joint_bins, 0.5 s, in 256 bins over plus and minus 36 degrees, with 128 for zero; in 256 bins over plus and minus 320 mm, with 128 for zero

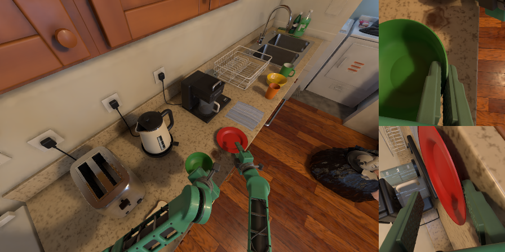R joints -12 20 16 44 71 -29 27, 711 11 950, 75 55 -36, -29 -21 -93, 52. L joints -29 -21 30 104 130 94 -24, 479 69 1035, 65 5 -76, -27 -92 -29, 6. Torso joints 504. Base. Camera 263 38 1639, 51 31 -80, 52 -86 0

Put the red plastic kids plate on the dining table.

128 128 128 128 128 128 128 1 128 128 128 128 128 128 128 1 128 128 128 128
